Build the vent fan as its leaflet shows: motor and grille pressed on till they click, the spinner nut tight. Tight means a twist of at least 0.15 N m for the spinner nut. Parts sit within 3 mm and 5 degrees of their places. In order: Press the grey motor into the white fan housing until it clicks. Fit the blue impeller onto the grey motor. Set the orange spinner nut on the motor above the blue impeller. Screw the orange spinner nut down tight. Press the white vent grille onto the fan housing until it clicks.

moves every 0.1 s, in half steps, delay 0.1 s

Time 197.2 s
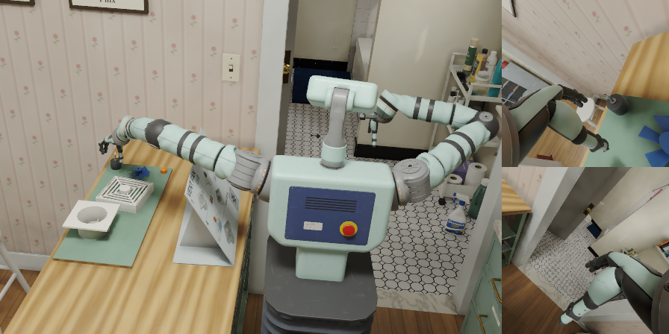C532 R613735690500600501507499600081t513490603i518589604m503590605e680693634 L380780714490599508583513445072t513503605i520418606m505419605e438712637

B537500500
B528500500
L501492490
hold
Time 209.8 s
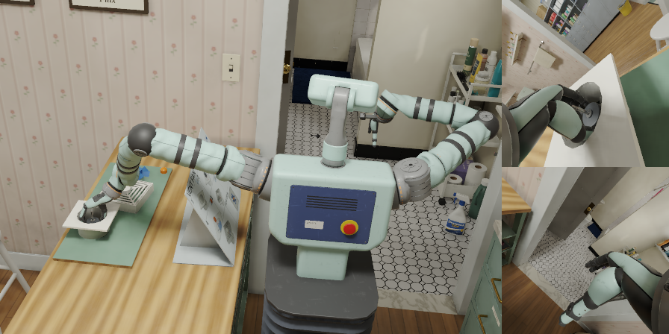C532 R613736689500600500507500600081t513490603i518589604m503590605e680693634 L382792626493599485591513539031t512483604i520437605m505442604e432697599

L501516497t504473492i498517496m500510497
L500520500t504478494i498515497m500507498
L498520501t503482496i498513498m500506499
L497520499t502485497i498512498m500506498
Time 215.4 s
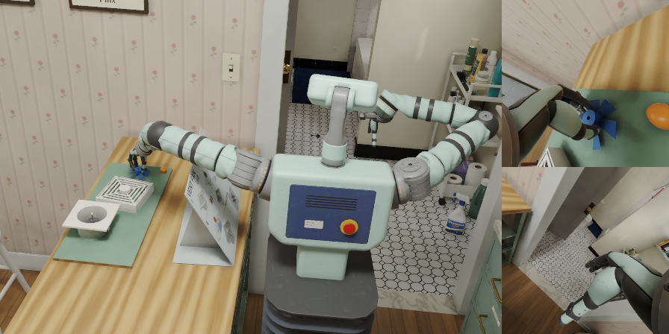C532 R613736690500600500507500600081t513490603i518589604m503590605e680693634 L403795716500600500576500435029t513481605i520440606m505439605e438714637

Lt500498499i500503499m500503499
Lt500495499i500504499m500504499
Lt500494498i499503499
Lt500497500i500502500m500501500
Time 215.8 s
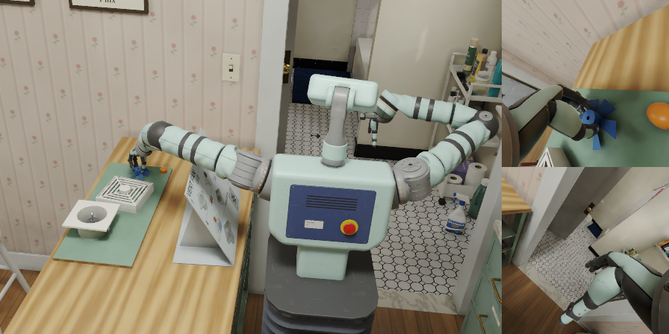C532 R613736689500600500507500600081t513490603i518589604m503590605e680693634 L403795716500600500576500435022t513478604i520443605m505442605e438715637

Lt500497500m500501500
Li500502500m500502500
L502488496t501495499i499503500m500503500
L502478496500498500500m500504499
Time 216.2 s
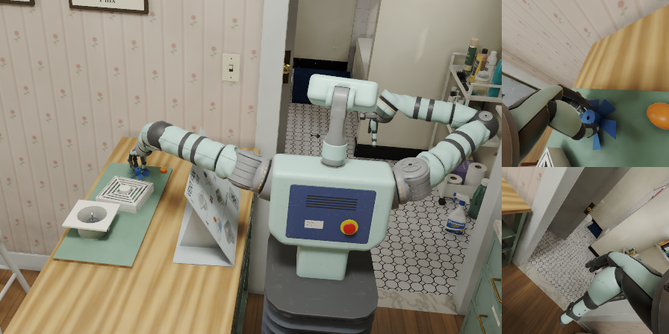C532 R613736690500600500507500600081t513490603i518589604m503590605e680693634 L403794716500600500576500435023t513478604i520443605m505442605e438714637

L503462498500494500500t501494499i499504499
L503448493500488500500t500494499i500504499
L494442470500480500500
L489442445500476500500
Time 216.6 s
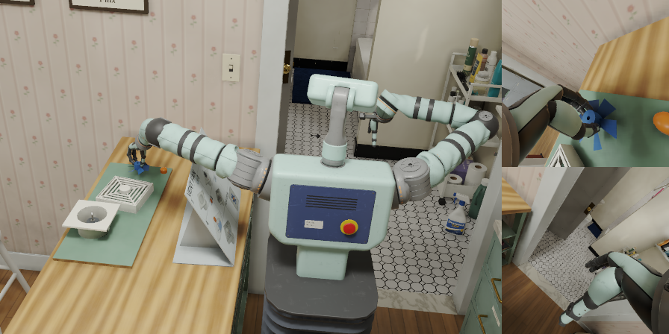C532 R613736690500600500507500600081t513490603i518589604m503590605e680693634 L403787714500600500581500441022t513478605i520444605m505443605e437711635

L482450423500474500500t500492498
L477460409499474498500i499504499m500504499
L476468403499476498500
L476476400497474499500
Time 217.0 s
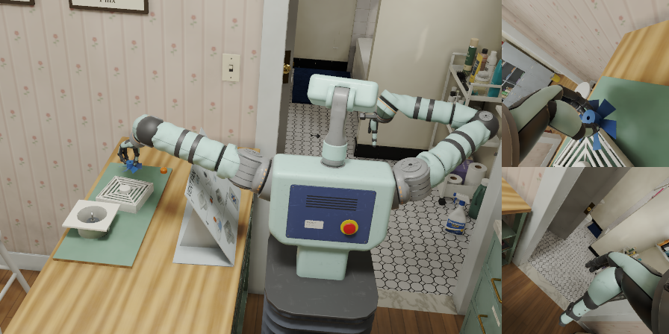C532 R613736689500600500507500600081t513490603i518589604m503590605e680693634 L398776695500600501591500460021t513478604i520444605m505443605e433701617

L477480402497474499500
L477482402500474500500
L476486400500474500500
L475488399497474499500e503486436
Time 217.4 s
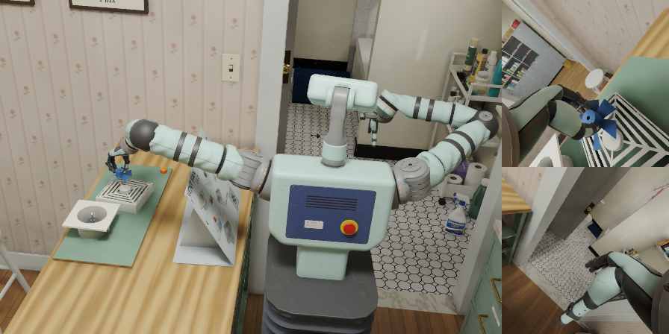C532 R613736690500600500507500600081t513490603i518589604m503590605e680693634 L392773673500600501598501479021t513478604i520444605m505443605e432696602

L475490399497474499500
L476492400499474498500
L476494400499474498500
L477496402500476500500
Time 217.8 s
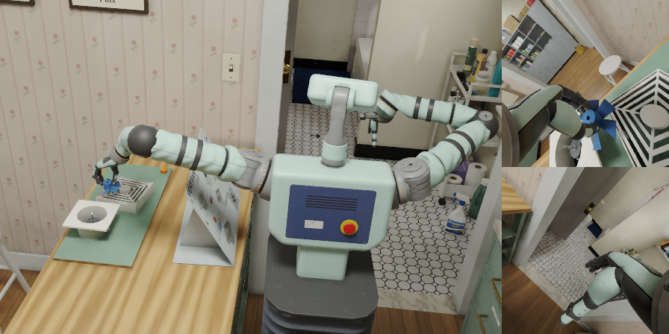C532 R613736689500600500507500600081t513490603i518589604m503590605e680693634 L388772654500600501600500496021t513478604i520444605m505443605e433694591

L479498408500476500500
L479500415497474499500e511494466
L485504431497474499500
L489506447500476500500
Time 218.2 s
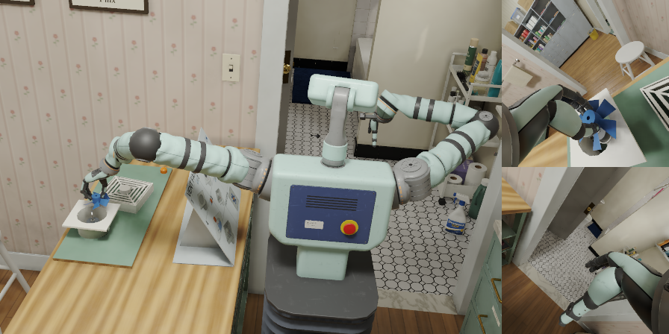C532 R613736689500600500507500600081t513490603i518589604m503590605e680693634 L383773635500600500599500515021t513478604i520444605m505443605e436691581

L492506467500478500500
L497504481498484501500
L501502490498490501500
L502500496
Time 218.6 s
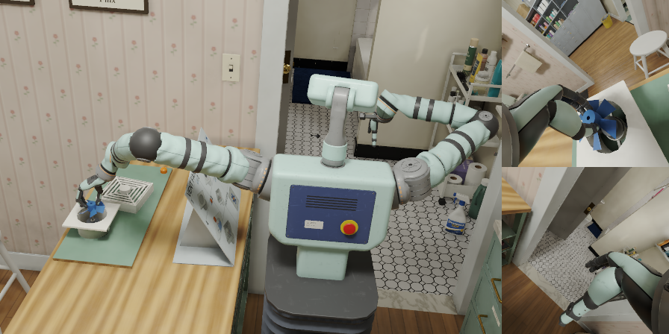C532 R613736690500600500507500600081t513490603i518589604m503590605e680693634 L381775628500600500596500529021t513478604i520444605m505443605e437691581

L502498499500498500500
hold
hold
L500500500
L498504501
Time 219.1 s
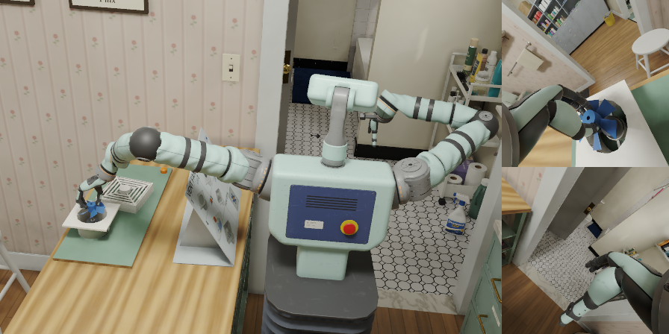C532 R613736689500600500507500600081t513490603i518589604m503590605e680693634 L381775628500600500595500531021t513478604i520444605m505443605e437691582

L500504500
L502504499
L502506499
L501508497
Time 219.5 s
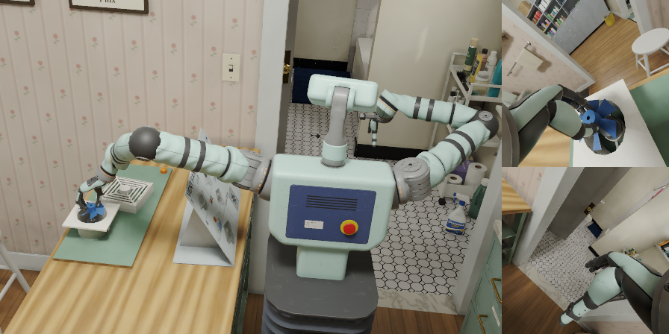C532 R613736690500600500507500600081t513490603i518589604m503590605e680693634 L380777629500600500595500531021t513478604i520444605m505443605e436691583

L502512496
L503516498
L502520499
L502520499
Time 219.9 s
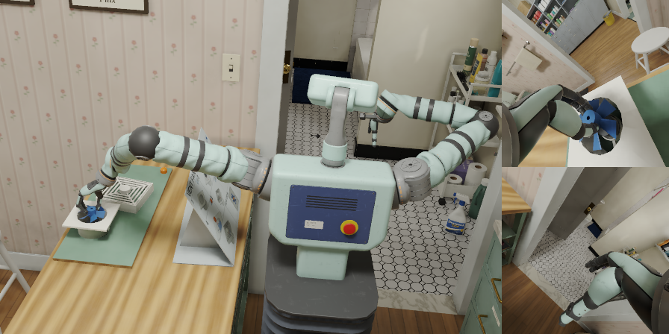C532 R613736689500600500507500600081t513490603i518589604m503590605e680693634 L381780629500600500595500531021t513478604i520444605m505443605e435692585

L503516498
L503512498
L501506497
L501502497
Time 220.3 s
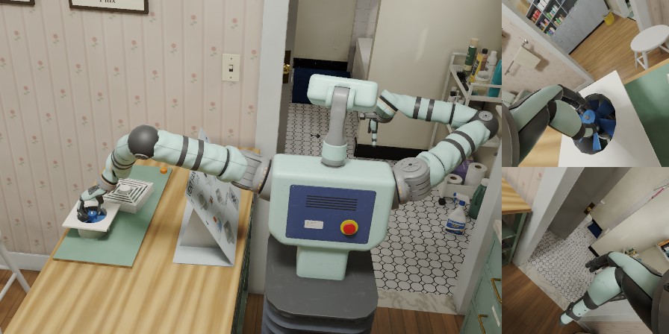C532 R613736690500600500507500600081t513490603i518589604m503590605e680693634 L381785629500600500595500531021t513478604i520444605m505443605e434693588

hold
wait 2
L502498499t501496499i500502499m500502499
L502496499t500499500i500500501m500501500
Lt500501500i500499500m500499500
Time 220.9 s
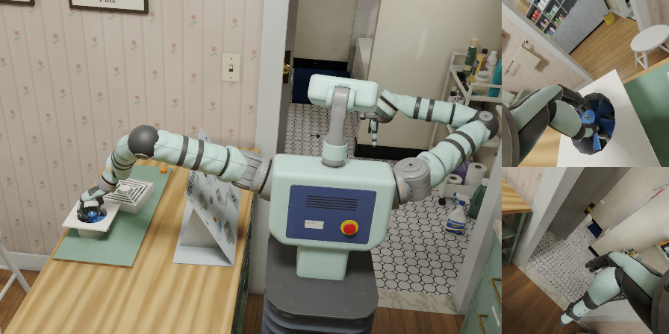C532 R613736689500600500507500600081t513490603i518589604m503590605e680693634 L381785629500600500595500531023t513478604i520443606m505443605e434693588

L501494497t500502500i500498500m500498500
L501478497t500502500i500498500m500497500e503500483
L504462502500502500500t500503500i500497500m500497500
L513460520502508499500t500508500i500491500m500492500
L525462541500518500500t500509500i500490500m500491500
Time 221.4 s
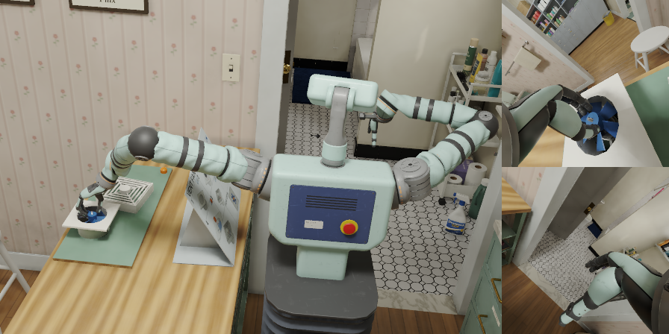C532 R613736690500600500507500600081t513490603i518589604m503590605e680693634 L381781629500600500595500530027t513481604i520441606m505440605e435692585

L537474566500526500500m500493500
L546488587500532500500t500504500
L549496597500536500500
L550498596502536499500
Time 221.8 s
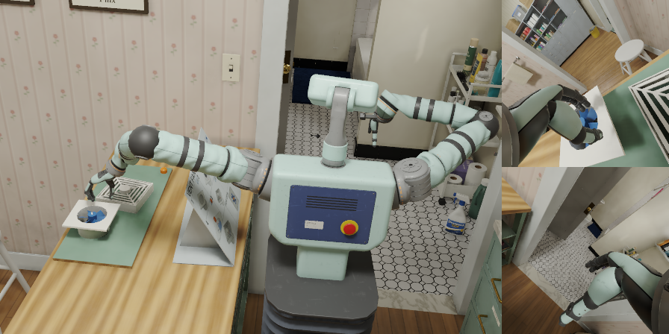C532 R613736689500600500507500600081t513490603i518589604m503590605e680693634 L388776643500600500599500512044t512489604i520432606m505431605e435692587

L551500594503534501500
L551502594501534502500
L551504594500534500500
L549504595502534499500
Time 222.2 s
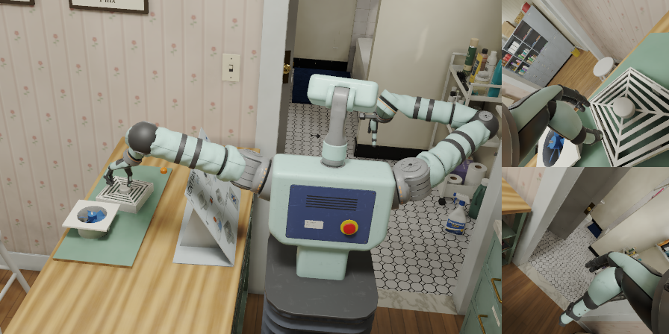C532 R613736689500600500507500600081t513490603i518589604m503590605e680693634 L399777665500600500599500485045t512490604i520432606m505431605e432695598

L549506595502536499500
L551508594502536499500
L550508592503534501500
L548510593503534501500e511518570
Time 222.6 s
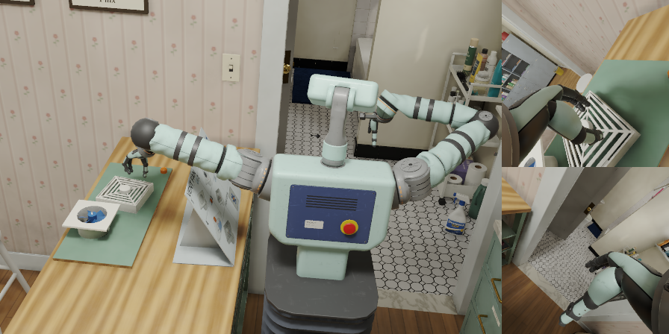C532 R613736690500600500507500600081t513490603i518589604m503590605e680693634 L410779687501600499591499459045t512490604i520432606m505431605e432699612

L548514593503534501500
L547514591501536502500
L543520582501536502500
L537522569503534501500
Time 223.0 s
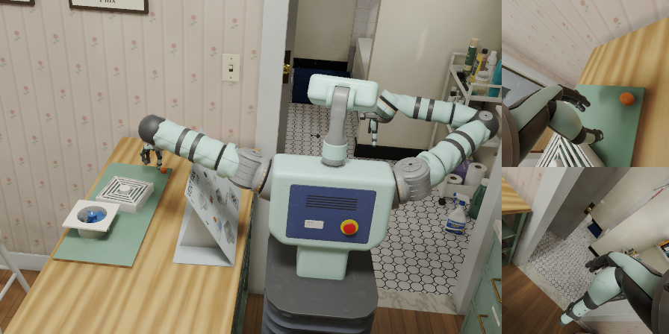C532 R613736690500600500507500600081t513490603i518589604m503590605e680693634 L421784711500600499575499433045t512490604i520432606m505431605e436706631

L526520550503528501500
L517518529502522499500
L509514513502514499500
L504506502503506501500
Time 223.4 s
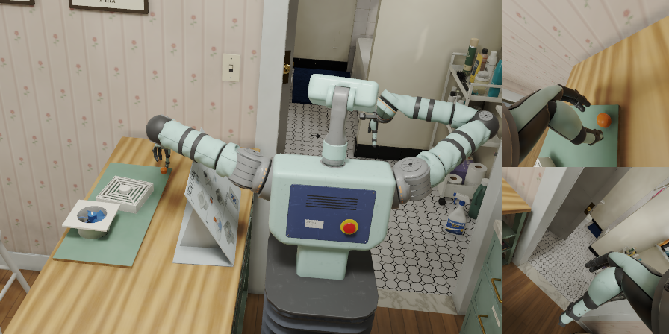C532 R613736690500600500507500600081t513490603i518589604m503590605e680693634 L426789721500600499561499421045t512490604i520432606m505431605e438709636

L501500497501502502500
L501498497
hold
hold
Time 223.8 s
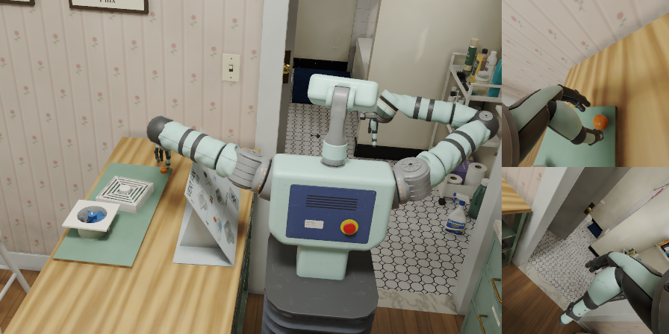C532 R613736689500600500507500600081t513490603i518589604m503590605e680693634 L427790721500600500559500419045t512490604i520432606m505431605e438710637

L500514500t500496500i500503500m500503500
L498532501t500491500i500508500m500509500
L500532500t500487500i500512500m500512500
L501522497t500497500i500504500m500504500
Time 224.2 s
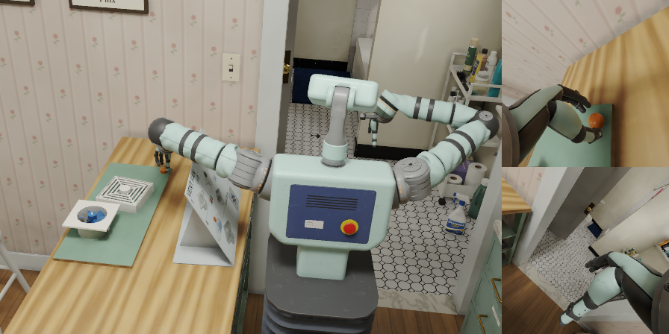C532 R613736690500600500507500600081t513490603i518589604m503590605e680693634 L426796722500600500559500419031t512482605i520438606m505439606e439713639

L502510499t501495499i499503499m500502499
Lt500499500i500504500m500503500
L502496496t500496500i500505500m500505500
hold
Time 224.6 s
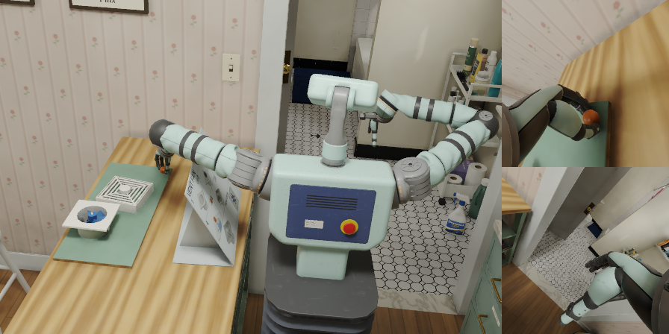C532 R613736690500600500507500600081t513490603i518589604m503590605e680693634 L426798722500600500559500419024t513479604i520442606m505442605e440714639

Lt500497499i500501499m500500499
Lt501492498i499503499m500502499
Lt501487496i499505498m500504498
hold
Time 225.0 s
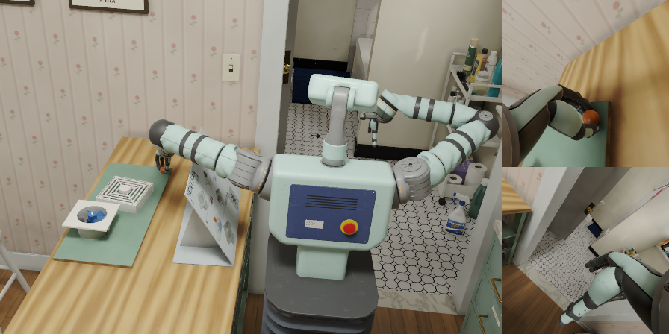C532 R613736690500600500507500600081t513490603i518589604m503590605e680693634 L426798722500600500559500419022t513478604i520443605m505443605e439714639

L502488499t501488497i499508498m500506498
L501480497
L498470489500496500500e498478494
L492460481500490500500
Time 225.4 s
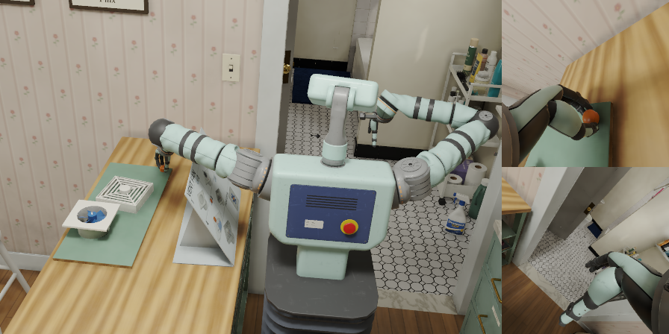C532 R613736690500600500507500600081t513490603i518589604m503590605e680693634 L426796721500600500559500419020t513477604i520444605m506444605e439713639

L480454463500486500500
L469452446500482500500
L462452436500482500500
L459454431499482498500
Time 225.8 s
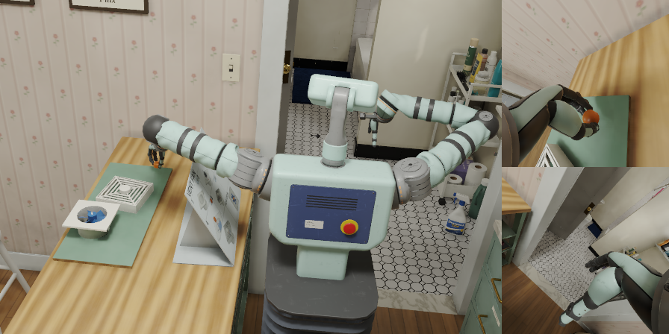C532 R613736690500600500507500600081t513490603i518589604m503590605e680693634 L420786713500600500568501427020t513477604i520444605m506444605e436707631

L458458430499482498500
L458460430500480500500
L463462434500480500500
L466466439497482499500
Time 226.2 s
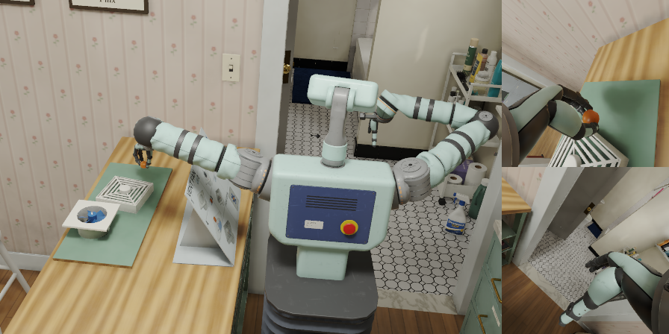C532 R613736689500600500507500600081t513490603i518589604m503590605e680693634 L411778697500600501578501438020t513477604i520444605m506444605e433701617

L472474451497484499500
L480482467500486500500
L491490482
L498494494
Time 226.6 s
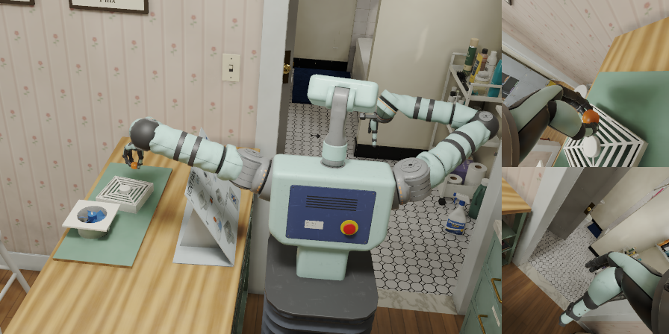C532 R613736689500600500507500600081t513490603i518589604m503590605e680693634 L405773688500600501585500447020t513477604i520444605m506444605e432698608

hold
hold
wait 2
L499496498500498500500
L496494498498494501500
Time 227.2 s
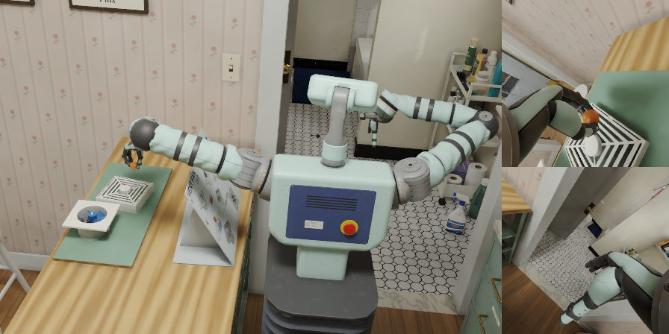C532 R613736689500600500507500600081t513490603i518589604m503590605e680693634 L405773688500600500585500447020t513477604i520444605m506444605e432698608

L493494497499492503500
L491494497499492503500
L488494496498490501500
L488494496500488500500
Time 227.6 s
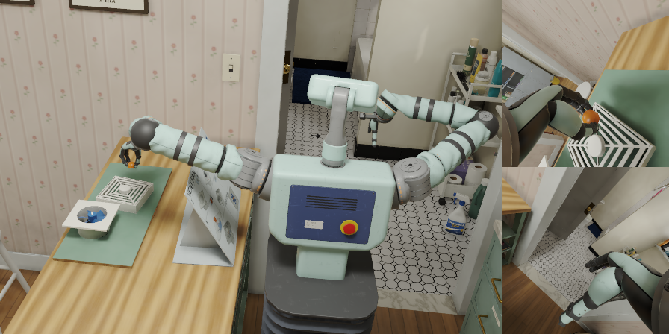C532 R613736690500600500507500600081t513490603i518589604m503590605e680693634 L403773688499600499588501452020t513477604i520444605m506444605e432698608

L487496494499486503500
L486498493499484503500
L484500491498482501500
L484500487500480500500e498506511
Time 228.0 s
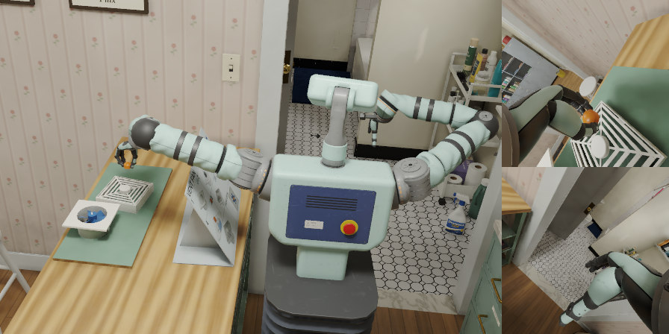C532 R613736690500600500507500600081t513490603i518589604m503590605e680693634 L399773687498600499593501463020t513477604i520444605m506444605e432699610

L484502484500478500500e497508507
L482504481500476500500e496510505
L482506476499476498500e497512502
L480508470499474498500e496514498
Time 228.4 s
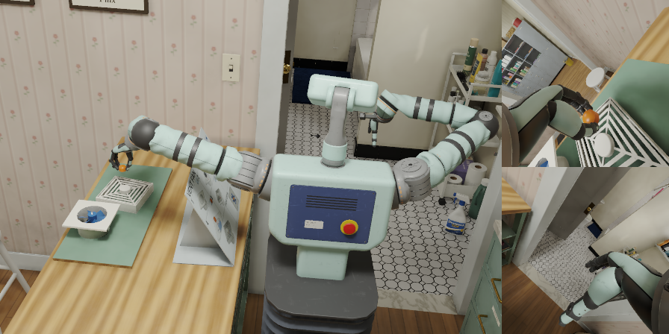C532 R613736690500600500507500600081t513490603i518589604m503590605e680693634 L395774684500600498598500479020t513477604i520444605m506444605e432700612

L479508466499474498500e491532487
L476504461499472498500e491532482
L469502451502468499500e491526480
L471498450502470499500e494514480
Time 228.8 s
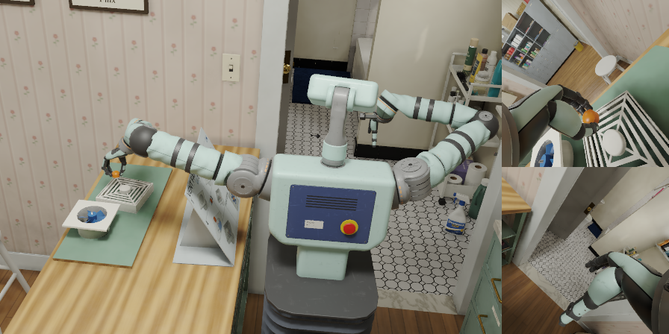C532 R613736690500600500507500600081t513490603i518589604m503590605e680693634 L390777676502600498600498500020t513477604i520444605m506444605e431704610

L474494450500472500500e495510482
L473490449500472500500e495510479
L473488449500472500500e497506478
L474484450501474502500e497504481
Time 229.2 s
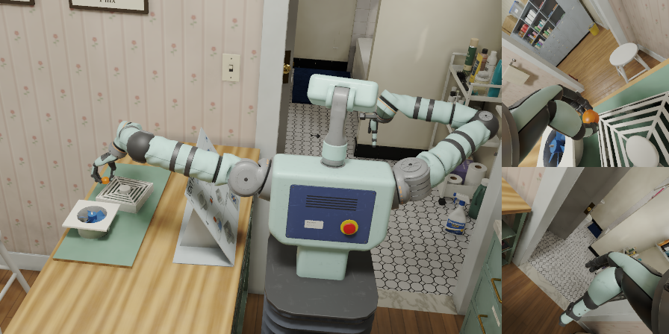C532 R613736689500600500507500600081t513490603i518589604m503590605e680693634 L382776664503600499597498525020t513477604i520444605m506444605e429707604

L478480452499478503500e499496481
L481480457499480503500e500494486
L483480463499482503500e501492490
L486480468499484503500e503488491
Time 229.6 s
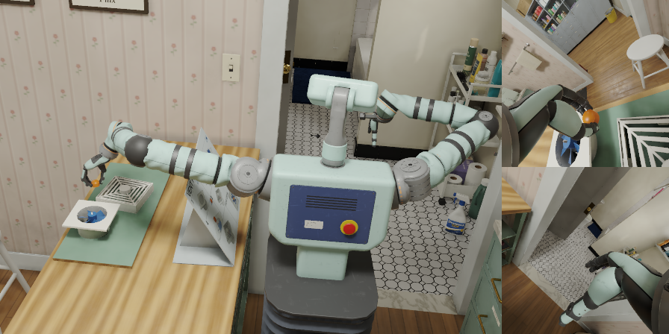C532 R613736689500600500507500600081t513490603i518589604m503590605e680693634 L377773656502600500592499539020t513477604i520444605m506444605e429707600

L489484473499488503500e503490493
L492486481499490503500e502494496
L496488486501494502500e500494500
Le500496500
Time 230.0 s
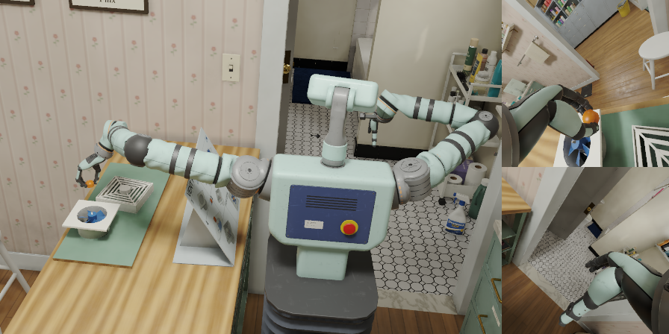C532 R613736690500600500507500600081t513490603i518589604m503590605e680693634 L374770652500600500589500547020t513477604i520444605m506444605e429705598

hold
hold
L507498481500492500500
L512500461500482500500e493526468
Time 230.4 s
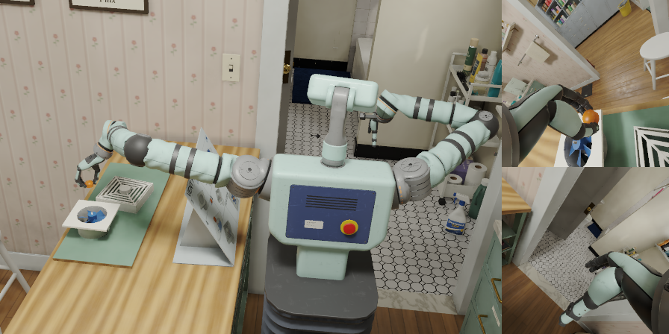C532 R613736690500600500507500600081t513490603i518589604m503590605e680693634 L374770651500600500588500548020t513477604i520444605m506444605e429705598

L516502446500476500500e493536454
L519506434500470500500e495540453
L519512432500468500500e499532455
L520516436499468498500e501516466
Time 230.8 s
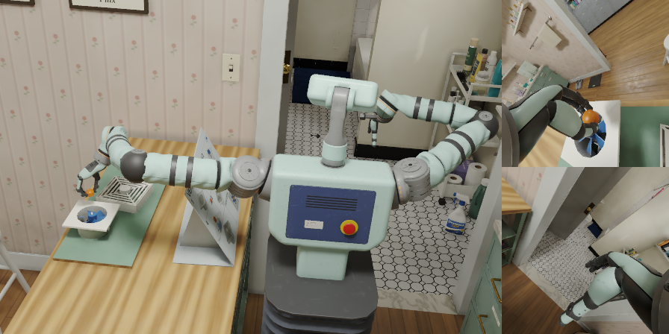C532 R613736689500600500507500600081t513490603i518589604m503590605e680693634 L378772638500600501577500564020t513477604i520444605m506444605e428712588

L517518450497468499500e502502484
L513518465497468499500e502496499
L507514478499472498500e501490512
L505508489500478500500
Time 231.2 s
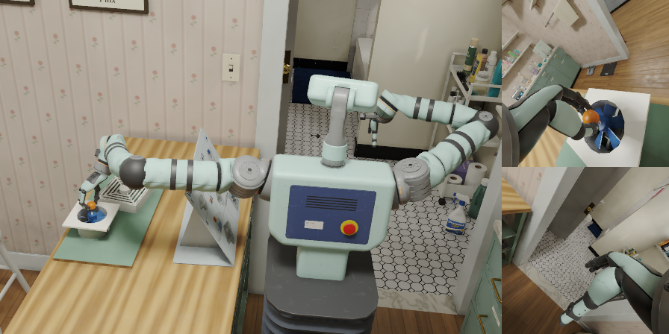C532 R613736690500600500507500600081t513490603i518589604m503590605e680693634 L381777629500600500557500582020t513477604i520444605m506444605e428713584

L504502495500486500500
L502500496500492500500
hold
hold
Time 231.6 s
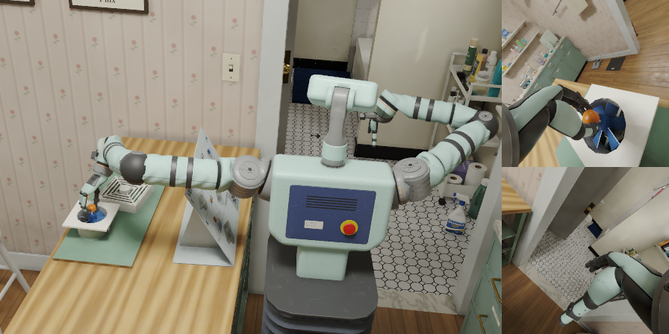C532 R613736689500600500507500600081t513490603i518589604m503590605e680693634 L381778628500600500551500586020t513477604i520444605m506444605e428712586

hold
L502500499
L500506500
L500508500
L502506499
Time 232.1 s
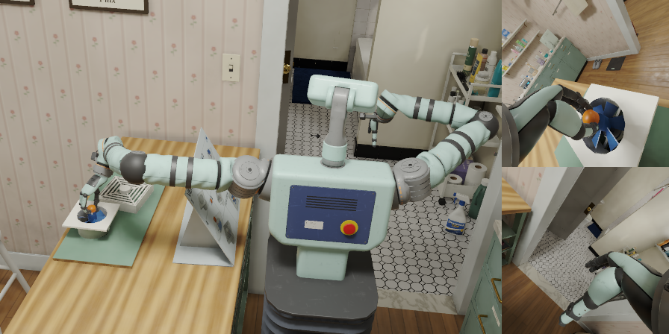C532 R613736689500600500507500600081t513490603i518589604m503590605e680693634 L381779628500600500551500586020t513477604i520444605m506444605e428712587

L502504496
L502504496
L502504499
L502504499500502500500
